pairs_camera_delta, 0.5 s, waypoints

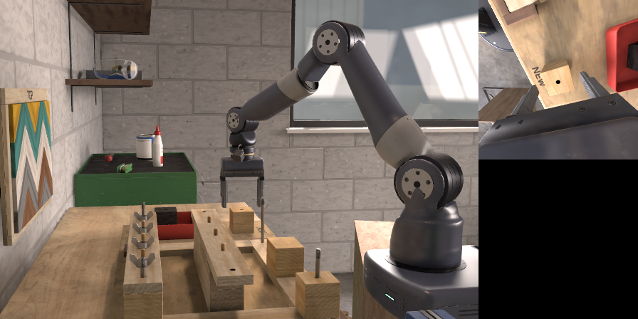R 7 116 1469, -1 99 13, -99 1 -17, 85. Base. Camera 403, 1 -99 -13

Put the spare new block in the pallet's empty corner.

position x=-1 y=+33 z=+6 | base forward=+0 left=+0 turn_left=+0.0
